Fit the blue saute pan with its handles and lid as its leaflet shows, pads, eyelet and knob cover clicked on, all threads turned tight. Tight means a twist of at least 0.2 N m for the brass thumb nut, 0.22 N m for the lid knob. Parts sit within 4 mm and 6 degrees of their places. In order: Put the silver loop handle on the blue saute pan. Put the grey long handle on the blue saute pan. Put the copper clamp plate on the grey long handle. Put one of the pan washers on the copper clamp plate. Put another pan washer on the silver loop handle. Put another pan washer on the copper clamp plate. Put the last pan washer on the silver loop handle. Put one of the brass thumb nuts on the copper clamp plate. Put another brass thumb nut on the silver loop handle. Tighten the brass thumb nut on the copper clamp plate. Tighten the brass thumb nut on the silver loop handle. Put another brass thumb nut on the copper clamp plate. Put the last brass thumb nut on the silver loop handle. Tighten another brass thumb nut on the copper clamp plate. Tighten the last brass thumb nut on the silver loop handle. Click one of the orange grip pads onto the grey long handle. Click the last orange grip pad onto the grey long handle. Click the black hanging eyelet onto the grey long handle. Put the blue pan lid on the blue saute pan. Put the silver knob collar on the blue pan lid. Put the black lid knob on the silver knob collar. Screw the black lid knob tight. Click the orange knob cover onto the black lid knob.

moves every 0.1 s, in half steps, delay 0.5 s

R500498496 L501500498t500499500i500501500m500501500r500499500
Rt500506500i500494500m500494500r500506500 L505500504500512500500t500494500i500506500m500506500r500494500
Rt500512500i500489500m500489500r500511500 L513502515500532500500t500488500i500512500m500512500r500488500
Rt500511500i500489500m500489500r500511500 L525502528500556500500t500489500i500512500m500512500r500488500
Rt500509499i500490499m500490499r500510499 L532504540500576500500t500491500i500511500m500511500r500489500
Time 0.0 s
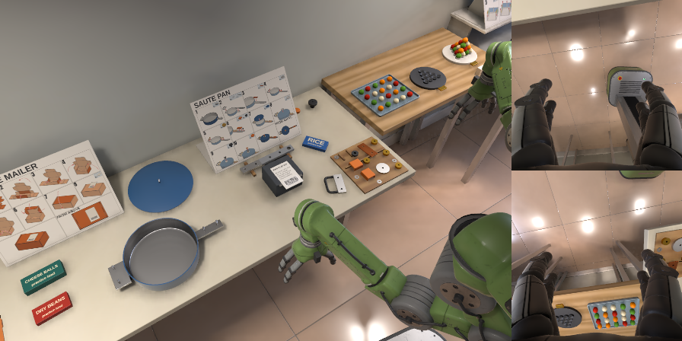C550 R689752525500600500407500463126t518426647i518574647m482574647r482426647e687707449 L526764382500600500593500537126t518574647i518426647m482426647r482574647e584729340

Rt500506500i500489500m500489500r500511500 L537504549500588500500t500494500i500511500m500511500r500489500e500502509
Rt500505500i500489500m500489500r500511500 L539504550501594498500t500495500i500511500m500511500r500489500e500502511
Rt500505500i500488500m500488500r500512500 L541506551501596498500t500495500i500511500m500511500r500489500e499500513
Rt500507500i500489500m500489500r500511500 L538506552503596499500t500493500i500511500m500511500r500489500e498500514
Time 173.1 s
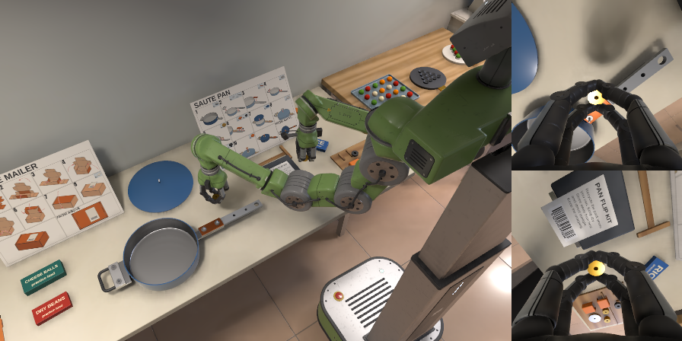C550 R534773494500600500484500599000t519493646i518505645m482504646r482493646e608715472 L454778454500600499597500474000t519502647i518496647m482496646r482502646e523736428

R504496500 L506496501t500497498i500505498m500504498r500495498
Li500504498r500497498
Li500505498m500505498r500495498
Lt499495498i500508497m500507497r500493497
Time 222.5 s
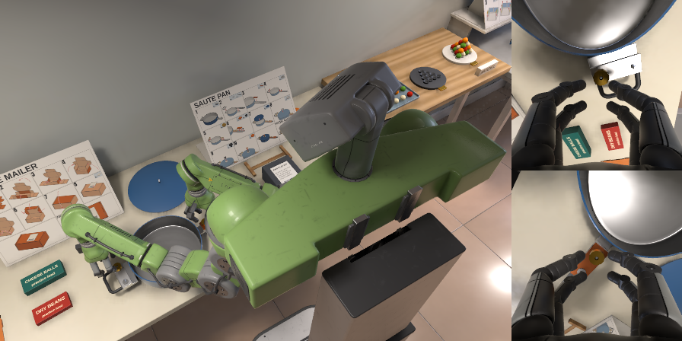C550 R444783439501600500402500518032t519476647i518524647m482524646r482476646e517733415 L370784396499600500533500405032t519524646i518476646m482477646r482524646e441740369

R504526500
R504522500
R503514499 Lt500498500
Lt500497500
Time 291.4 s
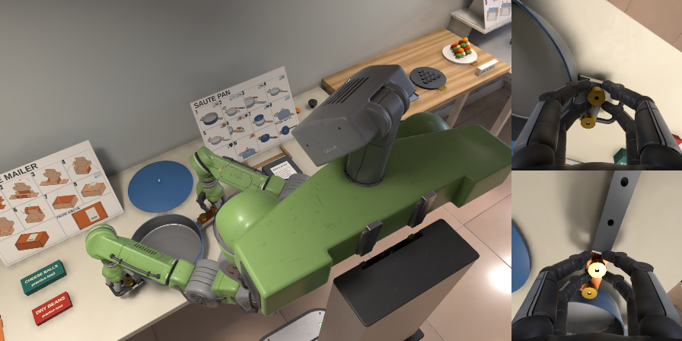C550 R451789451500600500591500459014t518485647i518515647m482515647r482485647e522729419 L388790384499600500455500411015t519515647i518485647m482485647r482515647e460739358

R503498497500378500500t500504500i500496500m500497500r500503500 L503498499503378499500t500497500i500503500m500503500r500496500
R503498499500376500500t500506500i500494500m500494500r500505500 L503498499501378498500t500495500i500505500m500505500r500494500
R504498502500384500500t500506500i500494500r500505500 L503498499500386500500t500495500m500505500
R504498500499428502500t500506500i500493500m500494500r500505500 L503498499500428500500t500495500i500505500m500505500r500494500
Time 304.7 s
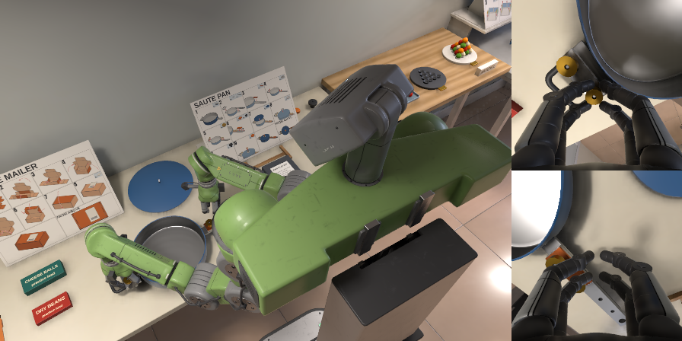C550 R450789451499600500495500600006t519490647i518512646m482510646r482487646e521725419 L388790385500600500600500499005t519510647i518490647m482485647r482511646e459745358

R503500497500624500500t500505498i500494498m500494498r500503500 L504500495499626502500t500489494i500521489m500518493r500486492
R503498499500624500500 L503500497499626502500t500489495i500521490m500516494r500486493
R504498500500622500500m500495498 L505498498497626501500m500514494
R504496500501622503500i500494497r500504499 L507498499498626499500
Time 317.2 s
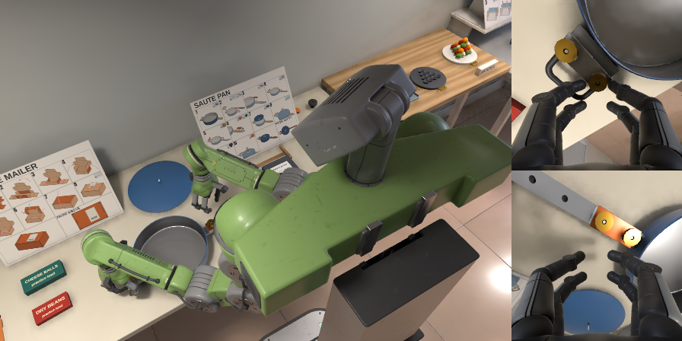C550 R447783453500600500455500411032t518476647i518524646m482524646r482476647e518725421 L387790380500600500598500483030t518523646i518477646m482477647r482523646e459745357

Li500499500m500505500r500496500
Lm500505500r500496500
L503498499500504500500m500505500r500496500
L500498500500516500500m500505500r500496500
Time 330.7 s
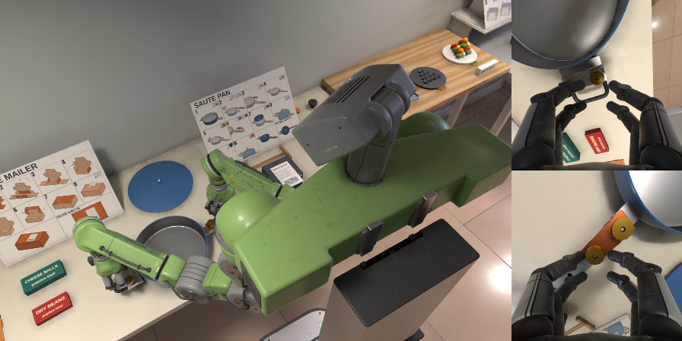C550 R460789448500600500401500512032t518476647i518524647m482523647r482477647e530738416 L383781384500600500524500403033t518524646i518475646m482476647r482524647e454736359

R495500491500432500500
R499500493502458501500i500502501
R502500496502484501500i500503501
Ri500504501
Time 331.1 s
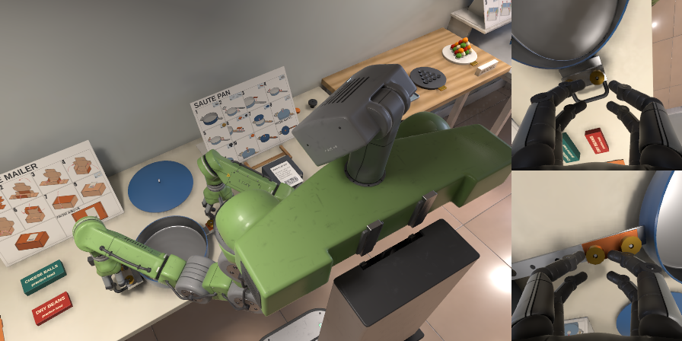C550 R457789447500600500408500461031t518476647i518523646m482523647r482477647e527736416 L383781384500600500524500403033t518524646i518475646m482476647r482524647e454736359

R503500499
Rt500503500i500499501m500497500r500503500
Rt500505500i500496500m500495500r500505500
R503500497t500505500r500505500
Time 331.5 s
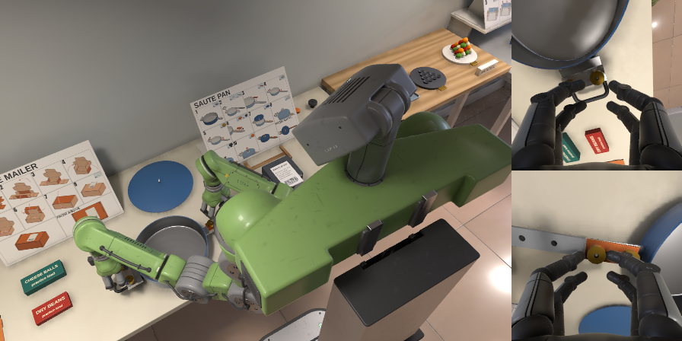C550 R456789446499600500429500429030t518476647i518522646m482523647r482477647e527735416 L383781384500600500524500403033t518524646i518475646m482476647r482524647e454736359

Rt500505500i500495500m500495500r500505500
Rt500500499i500501500m500495500r500505500
Rm500495500r500505500
Rm500495500r500505500
Rm500495500r500505500
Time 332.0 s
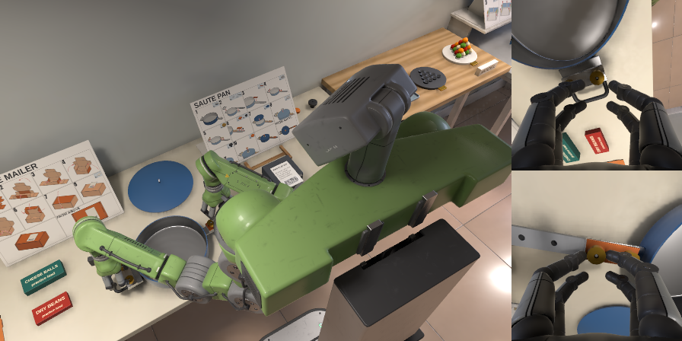C550 R456789446499600500430500429025t518479647i518520647m482520647r482480647e527736416 L383781384500600500524500403033t518524646i518475646m482476647r482524647e454736359

Rt500499501m500495500r500505500
Rm500495500r500506500
Rm500495500r500506500
Ri500499500m500495500r500506500
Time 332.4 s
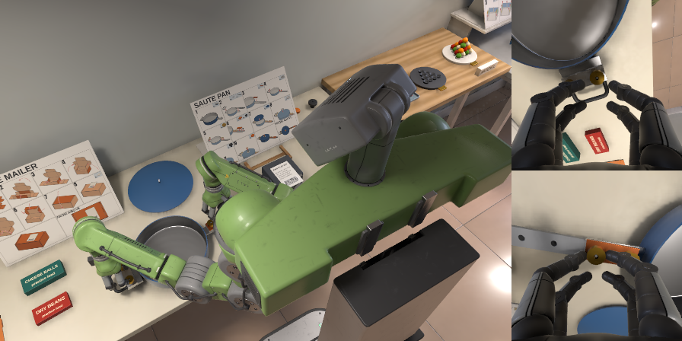C550 R456789446500600500430500429025t518479646i518520647m482515647r482485647e527736416 L383781384500600500524500403033t518524646i518475646m482476647r482524647e454736359

Rt500506498i500492498m500493497r500508497
Rt500519492i500474489m500476486r500524485
Rt500530485i500460477m500463472r500537471
Rt500532483i500457472m500460468r500540467
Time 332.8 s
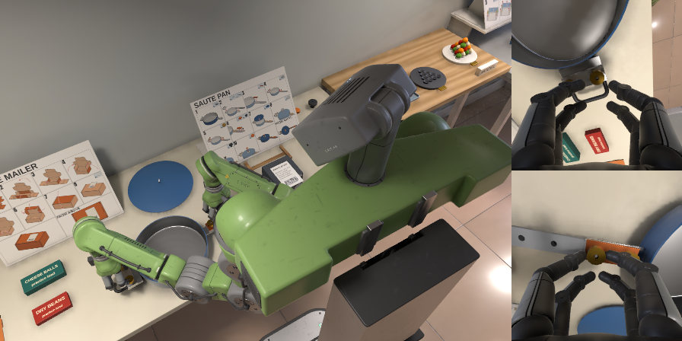C550 R456789446500600500430500429026t518478647i518520647m482509647r482491647e527736416 L383781384500600500524500403033t518524646i518475646m482476647r482524647e454736359

Ri500457472m500460468
Rm500460469
hold
hold
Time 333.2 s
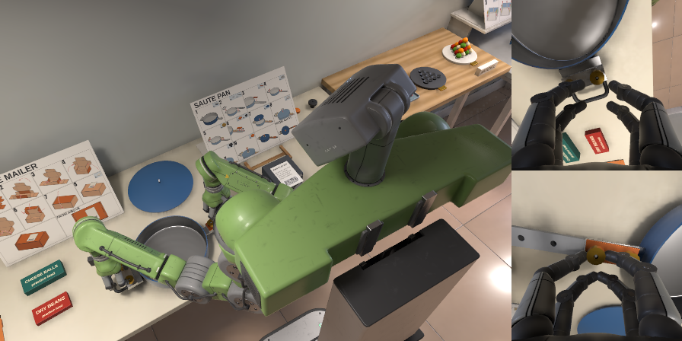C550 R456789446500600500430500429020t518481646i518518646m482506646r482496646e527736416 L383781384500600500524500403033t518524646i518475646m482476647r482524647e454736359

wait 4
R505498498498504499500
R507498499498516499500
R509498500500530500500
R509498500500540500500
R511498500500542500500
R509498500500540500500
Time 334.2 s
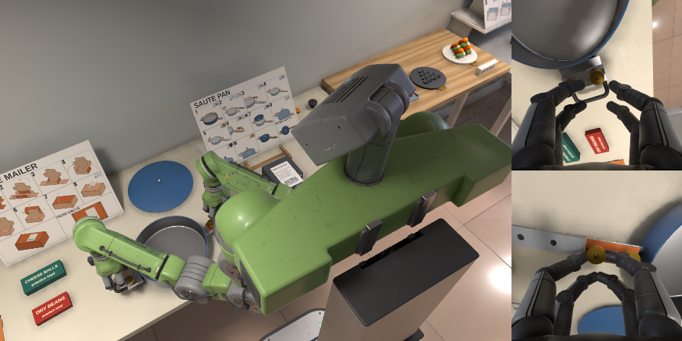C550 R456789446499600500430500429018t518483645i518517646m482505645r482496645e527736416 L383781384500600500524500403033t518524646i518475646m482476647r482524647e454736359

R509498500500540500500
R510498498500542500500
R510498498500542500500
R510498498498540499500
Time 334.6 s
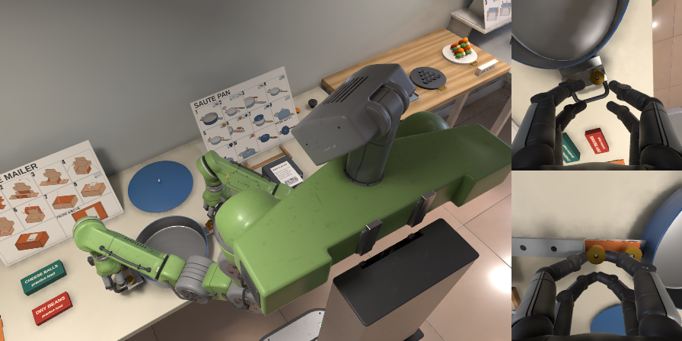C550 R456789447499600500418500443018t518483645i518517646m482505645r482496645e527736416 L383781384500600500524500403033t518524646i518475646m482476647r482524647e454736359

R508498497498538499500
R506498496500524500500
R504496495500510500500
hold
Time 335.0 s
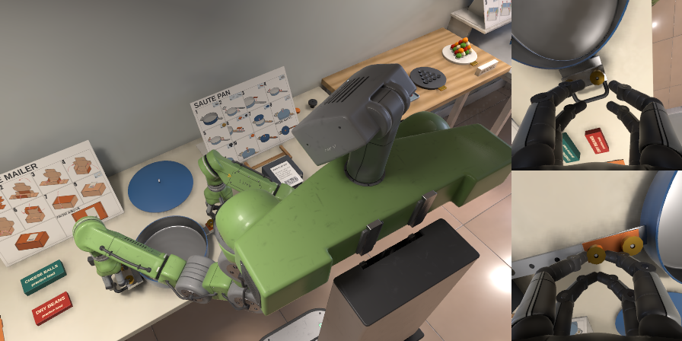C550 R458789448499600501405500469018t518483645i518517646m482505645r482496645e528737416 L383781384500600500524500403033t518524646i518475646m482476647r482524647e454736359

hold
hold
R504498495499516502500
R507498494499532502500
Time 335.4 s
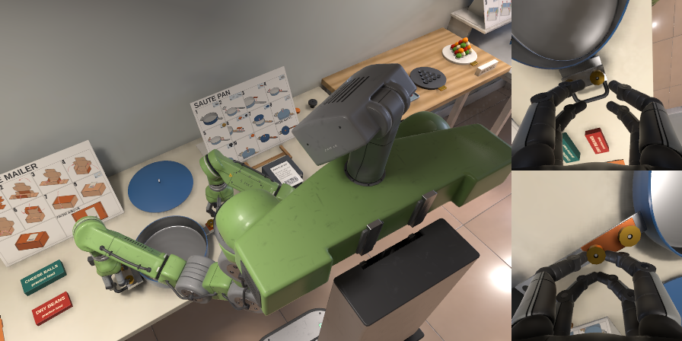C550 R459789448500600500400500493018t518483645i518517646m482505645r482496645e529738416 L383781384500600500524500403033t518524646i518475646m482476647r482524647e454736359

R509496495500540500500
R509498495500542500500
R507498494500542500500
R508496492500538500500
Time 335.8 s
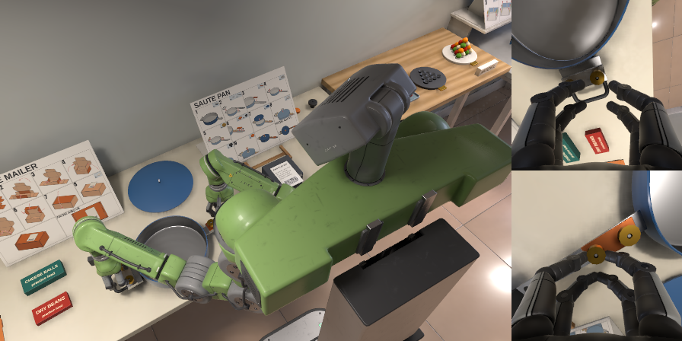C550 R459789448500600500400500495018t518482645i518517646m482505645r482496645e529738416 L383781384500600500524500403033t518524646i518475646m482476647r482524647e454736359

R505496493500524500500
Ri499457472
hold
hold
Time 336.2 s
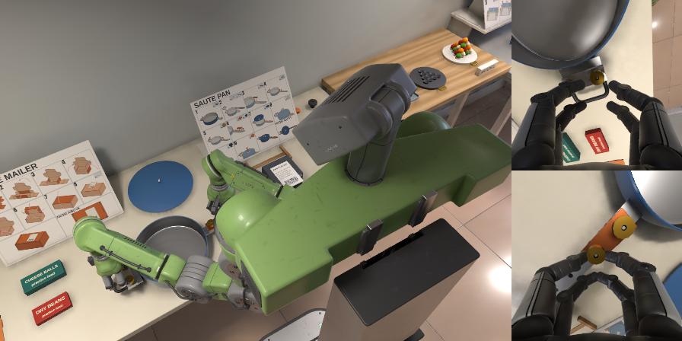C550 R460789448500600501403500524018t518482645i518517646m482505645r482496645e530739416 L383781384500600500524500403033t518524646i518475646m482476647r482524647e454736359

R502498495499516502500
R505498493499532502500i499457472
R506496492497540501500i499458472
R506498492498538499500i499457472
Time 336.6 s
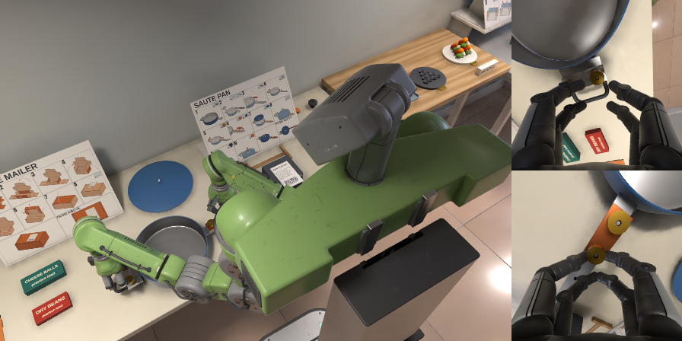C550 R461789448500600501407500537018t518482645i518517646m482505645r482496645e531739415 L383781384500600500524500403033t518524646i518475646m482476647r482524647e454736359

R503498493500524500500i499457471
Ri499457472
Ri499457472
Rt501530484i499457471
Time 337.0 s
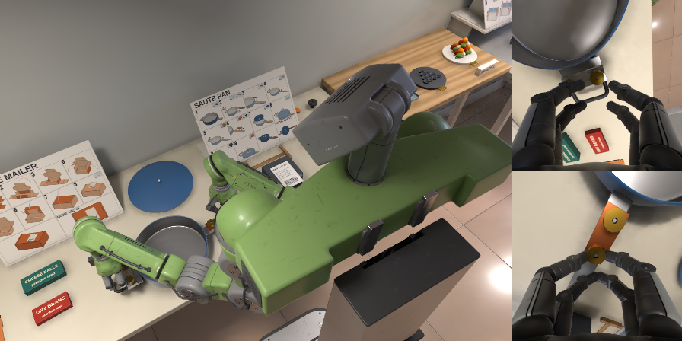C550 R462789447500600501414500550018t518483645i518517646m482505645r482496645e531740415 L383781384500600500524500403033t518524646i518475646m482476647r482524647e454736359

R500496496500504500500i498457471
R501496494500514500500i498457471
R501498494499522502500i498457471
R501498494499516502500i498457472
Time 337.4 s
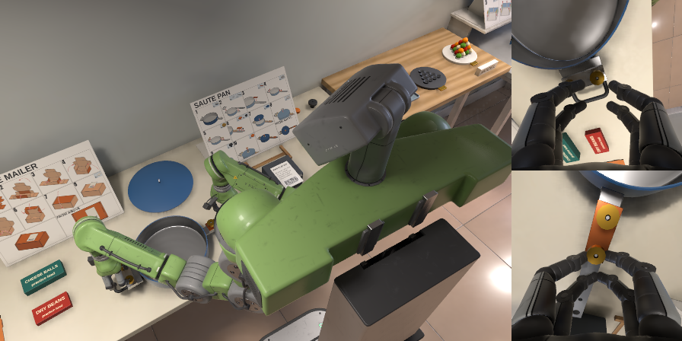C550 R463789447500600501422500562018t518482645i518517646m482505645r482496645e532740415 L383781384500600500524500403033t518524646i518475646m482476647r482524647e454736359

Ri498458472
Ri498457472
Ri498457472
Rt500523489i499466481m500468479r500532478
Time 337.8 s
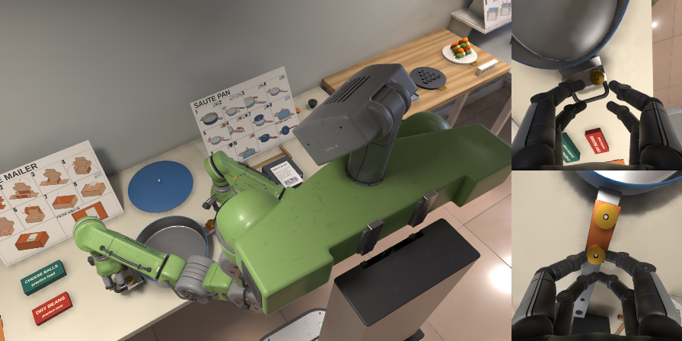C550 R463789447501600501426500567018t518482646i518517646m482505645r482496645e532740415 L383781384500600500524500403033t518524646i518475646m482476647r482524647e454736359

Rt500508497i499487495m500488494r500512494
Rt500499500i500500501m500500501r500499500
Rt500499500i500501500m500501500
Rt500499500i500501500m500501500r500499500
R502498496t500499499i500502499m500502499r500499499
Rt500496500i500505500m500507500r500494500
Rt501493500i500507500m500514500r500486500
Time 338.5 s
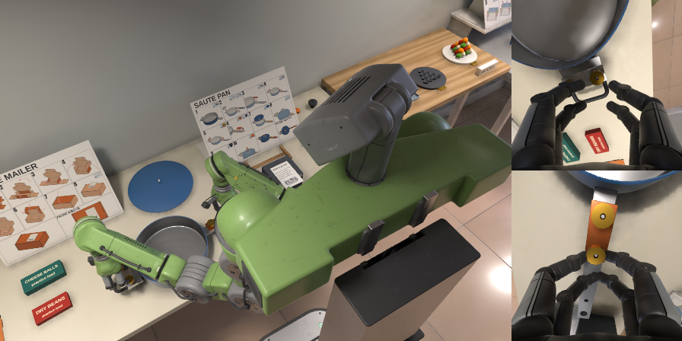C550 R463789447500600500429500570019t518482646i518517646m482506645r482496645e532741415 L383781384500600500524500403033t518524646i518475646m482476647r482524647e454736359

Rm500514501r500485501
Rt500498501i500502501r500488501
R502498501500496500500t500502500i500499500
R499498502500472500500t500504500i500498500m500503500
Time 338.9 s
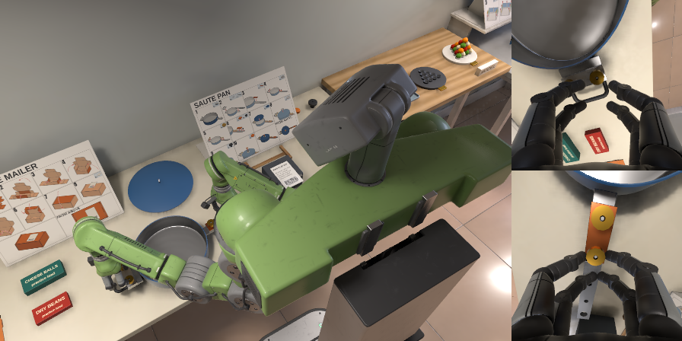C550 R463789446500600500429500570025t518478646i518520646m482508646r482493646e532741415 L383781384500600500524500403033t518524646i518475646m482476647r482524647e454736359

R496496505500444500500t500503500
R493496506500430500500m500501500
R491498505500428500500
R490498502500428500500
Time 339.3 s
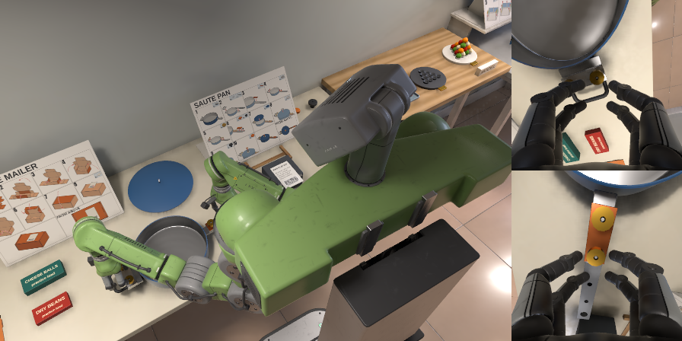C550 R462789446500600500429500570038t519472646i518526646m482521646r482479646e532741414 L383781384500600500524500403033t518524646i518475646m482476647r482524647e454736359

R491498500500430500500
R492498499500430500500
R492498499499428502500
R491498496499428502500
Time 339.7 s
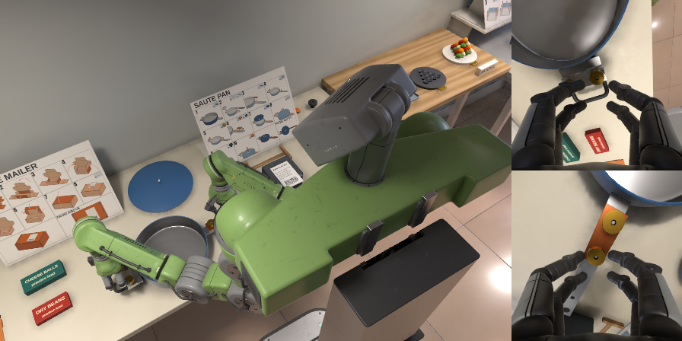C550 R461789447500600500410500543032t519476646i518524647m482524646r482476647e531739415 L383781384500600500524500403033t518524646i518475646m482476647r482524647e454736359

R492498494500428500500
R492498492500428500500
R495500491500434500500
R499500493502458501500
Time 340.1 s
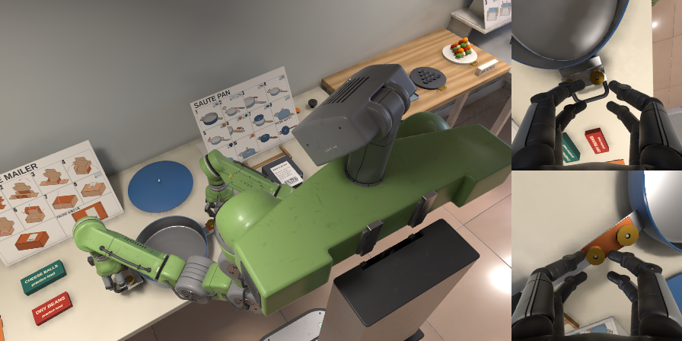C550 R459789447500600500400500493032t519476646i518524647m482524646r482476647e529737416 L383781384500600500524500403033t518524646i518475646m482476647r482524647e454736359

Ri500503501
R503500499500498500500i500504501
hold
Ri500505501
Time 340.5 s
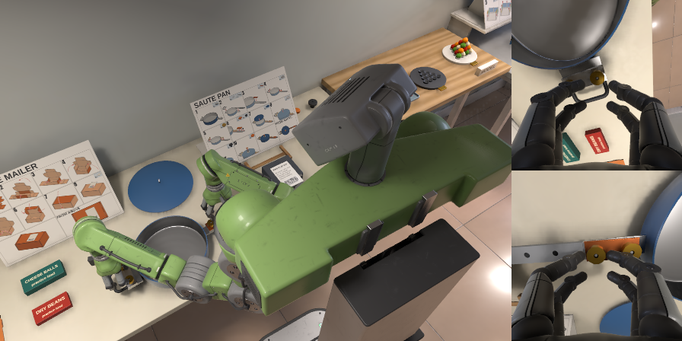C550 R456789447500600500418500443030t519476646i518522646m482524646r482476647e527736416 L383781384500600500524500403033t518524646i518475646m482476647r482524647e454736359

Rt500502500i500500501m500498500r500503500
Rt500505500i500497501m500495500r500505500
Ri500496500r500505500
R500500500t500504500i500495500m500495500r500505500
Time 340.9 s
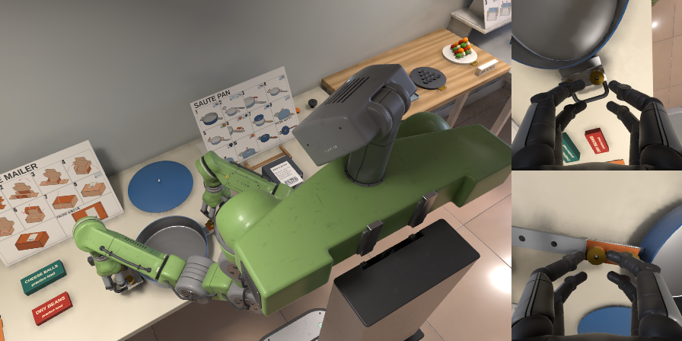C550 R456789446500600500430500429029t519476646i518522646m482524646r482476647e527735416 L383781384500600500524500403033t518524646i518475646m482476647r482524647e454736359

Rt500499500i500499500m500495500r500505500
R503498499m500495500r500505500
Ri500501500m500495500r500505500
Rm500495500r500506500
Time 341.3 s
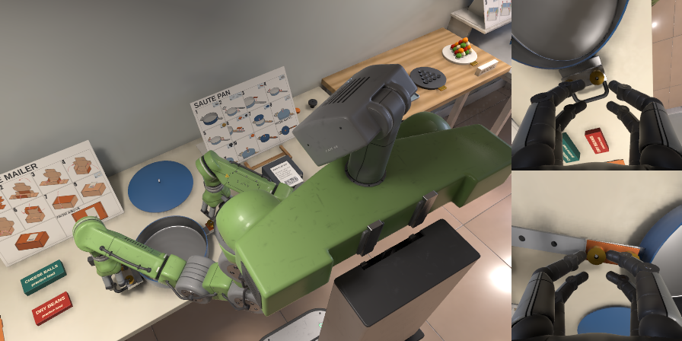C550 R456789446500600500430500429025t519479646i518521647m482521646r482479647e527735416 L383781384500600500524500403033t518524646i518475646m482476647r482524647e454736359

Rm500495500r500506500
Rm500495500r500506500
Rm500495500r500506500
Rm500495500r500505500
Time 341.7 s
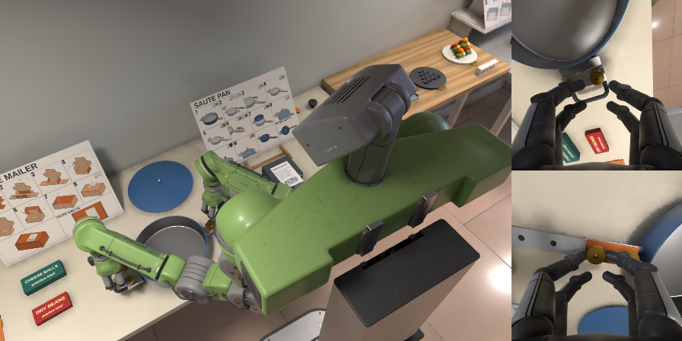C550 R456789446500600500429500429025t519478647i518519647m482516647r482485647e526735416 L383781384500600500524500403033t518524646i518475646m482476647r482524647e454736359

Rm500495500
Rt500507498i500489497m500491496r500510495
Rt500520492i500472487m500475484r500526483
Rt500530485i500458475m500462471r500539469
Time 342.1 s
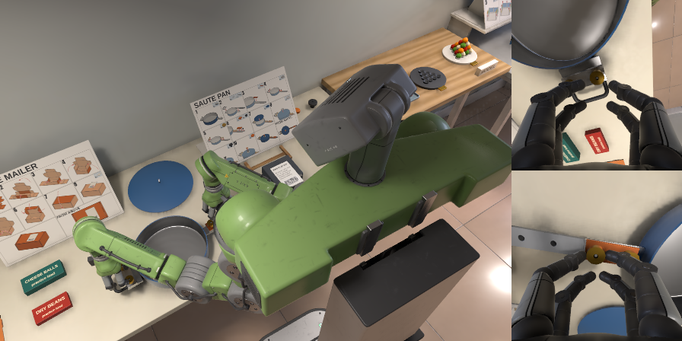C550 R456789446500600500429500429025t519478647i518520647m482510647r482492647e527735416 L383781384500600500524500403033t518524646i518475646m482476647r482524647e454736359

Rt500531483i500456471m500460468r500541466
Rt500531483m500460468r500541467
hold
hold
hold
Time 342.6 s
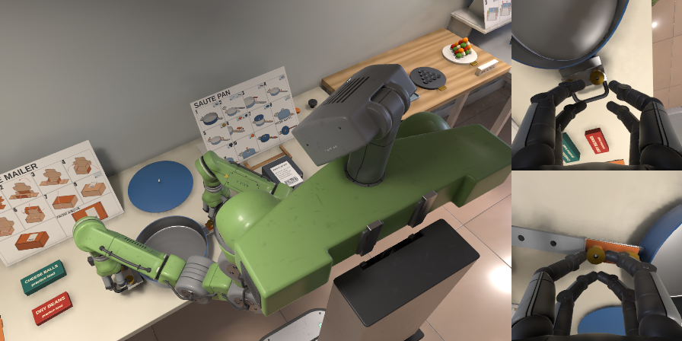C550 R456789446500600500429500429021t519481646i518518646m482506646r482495646e527735416 L383781384500600500524500403033t518524646i518475646m482476647r482524647e454736359

R505498498
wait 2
R505498498500502500500
R507498499500516500500
R509498500500530500500
R511498500500538500500
R511498500500540500500
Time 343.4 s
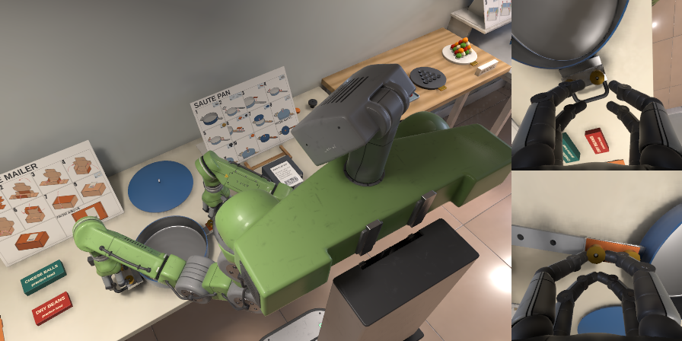C550 R455789446500600500429500429018t518483645i518516646m482505645r482496645e527735416 L383781384500600500524500403033t518524646i518475646m482476647r482524647e454736359

R509498500500540500500
R509498500500540500500
R510498498498540499500
R510498498498538499500
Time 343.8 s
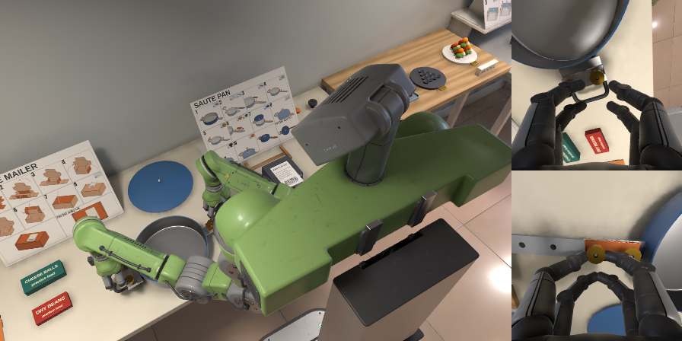C550 R456789447499600500420500440018t518482645i518516646m482505645r482496645e527736416 L383781384500600500524500403033t518524646i518475646m482476647r482524647e454736359

R508498497500524500500
R504498495500510500500
hold
hold
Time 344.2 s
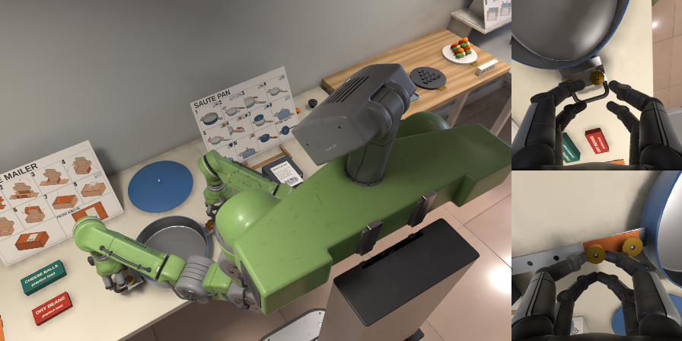C550 R457789448499600501406500465018t518482645i518516646m482505645r482496645e528736416 L383781384500600500524500403033t518524646i518475646m482476647r482524647e454736359

R506498496500516500500
R508498497500532500500
R509498495500540500500
R509498495500540500500
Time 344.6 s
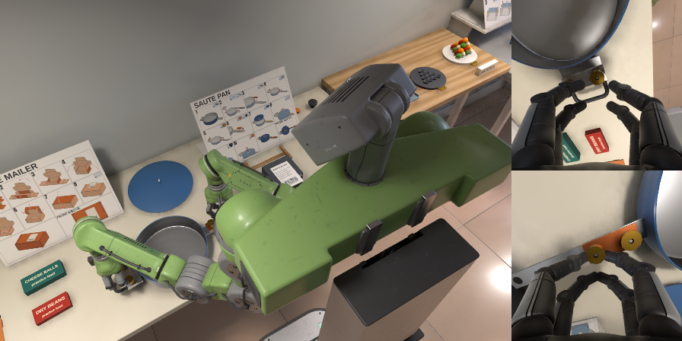C550 R458789448500600500402500479018t518482645i518516646m482505645r482496645e528737416 L383781384500600500524500403033t518524646i518475646m482476647r482524647e454736359

R509498495500540500500
R509498495500538500500
R505498493499526502500
R502498495
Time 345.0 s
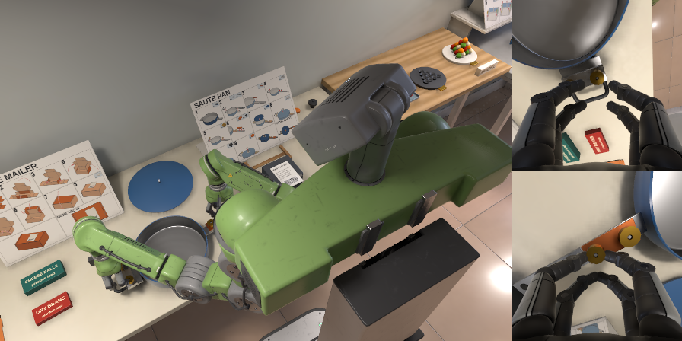C550 R459789448500600501400500493018t518482645i518516646m482505645r482496645e529737416 L383781384500600500524500403033t518524646i518475646m482476647r482524647e454736359

Rt501530484i499457472
R500498496498500499500i499457471
Ri499457471
Ri499457472
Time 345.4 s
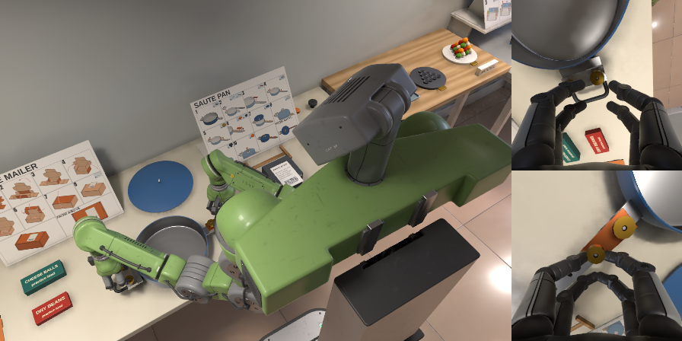C550 R460789448500600501402500520018t518482645i518516646m482505645r482496645e530738416 L383781384500600500524500403033t518524646i518475646m482476647r482524647e454736359

R501498494500504500500i499457472
R503498493500516500500i499457472
R506498492500530500500i498458472
R506498492499540502500i498457472
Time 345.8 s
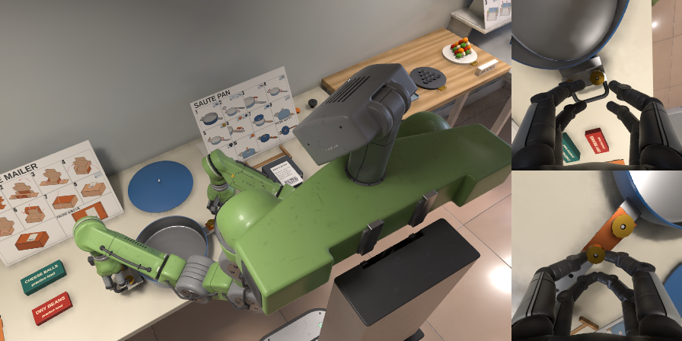C550 R460789448500600500402500522018t518482645i518516646m482505645r482496645e530739416 L383781384500600500524500403033t518524646i518475646m482476647r482524647e454736359

R506498492499538502500i498457472
R503498493500524500500i498458472
R501498494500510500500i498457472
Ri498457472
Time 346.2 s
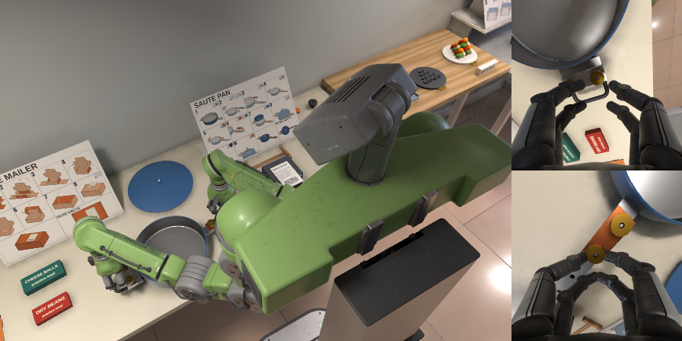C550 R461789448500600500404500529018t518482645i518516646m482505645r482496645e530739416 L383781384500600500524500403033t518524646i518475646m482476647r482524647e454736359

Ri498457472
R500498496500504500500i498457472
R501498494500516500500i498457472
R503498493500528500500i498457472
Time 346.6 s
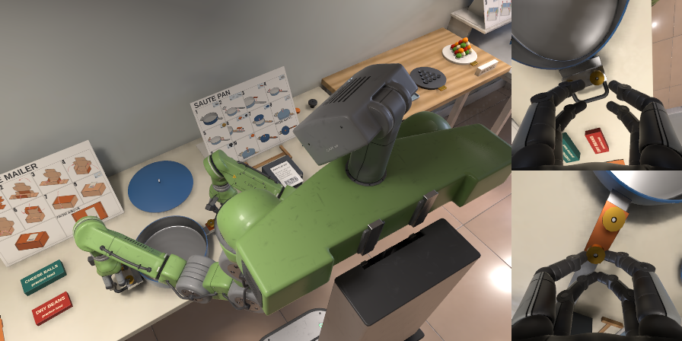C550 R462789448500600501413500549018t518482645i518516646m482505645r482496645e531740415 L383781384500600500524500403033t518524646i518475646m482476647r482524647e454736359

R504498491499536502500i498458472
R502498490499534502500i498457472
R501498492500522500500i498457472
Ri498457472
